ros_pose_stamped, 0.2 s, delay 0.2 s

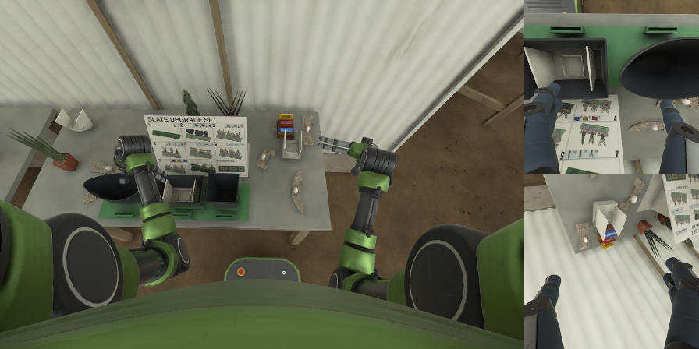R 565 -271 292, 68 45 -59, -24 88 40, 126, tips 0 -81 142, 12 80 143, -12 80 143. L 466 469 194, 1 3 -100, 10 99 3, 126, tips 0 79 143, 12 -78 145, -12 -77 145. Base. Camera 95 1 997, 43 1 -90, 2 -100 0
right_pose: {position: {x: 0.5648, y: -0.2714, z: 0.2923}, orientation: {x: -0.029, y: 0.890, z: 0.238, w: 0.388}}
right_gripper: {position: 0.1261}
right_thumb: {thumb_x: 0.0000, thumb_y: -0.0812, thumb_z: 0.1423}
right_index: {index_x: 0.0115, index_y: 0.0805, index_z: 0.1431}
right_middle: {middle_x: -0.0115, middle_y: 0.0801, middle_z: 0.1431}
left_pose: {position: {x: 0.4663, y: 0.4694, z: 0.1939}, orientation: {x: 0.049, y: 0.999, z: 0.016, w: 0.005}}
left_gripper: {position: 0.1261}
left_thumb: {thumb_x: 0.0000, thumb_y: 0.0787, thumb_z: 0.1433}
left_index: {index_x: 0.0115, index_y: -0.0775, index_z: 0.1445}
left_middle: {middle_x: -0.0115, middle_y: -0.0774, middle_z: 0.1446}
base: {forward: 0.0000, left: 0.0000, turn_left: 0.000}

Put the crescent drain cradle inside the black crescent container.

right_pose: {position: {x: 0.5633, y: -0.2734, z: 0.2926}, orientation: {x: -0.029, y: 0.890, z: 0.239, w: 0.388}}
right_gripper: {position: 0.1257}
right_thumb: {thumb_x: 0.0000, thumb_y: -0.0811, thumb_z: 0.1423}
right_index: {index_x: 0.0115, index_y: 0.0812, index_z: 0.1428}
right_middle: {middle_x: -0.0115, middle_y: 0.0800, middle_z: 0.1431}
left_pose: {position: {x: 0.4652, y: 0.4681, z: 0.1952}, orientation: {x: 0.049, y: 0.999, z: 0.017, w: 0.006}}
left_thumb: {thumb_x: 0.0000, thumb_y: 0.0793, thumb_z: 0.1432}
left_index: {index_x: 0.0115, index_y: -0.0776, index_z: 0.1444}
left_middle: {middle_x: -0.0115, middle_y: -0.0775, middle_z: 0.1445}
base: {forward: 0.0195, left: 0.0236, turn_left: 0.000}
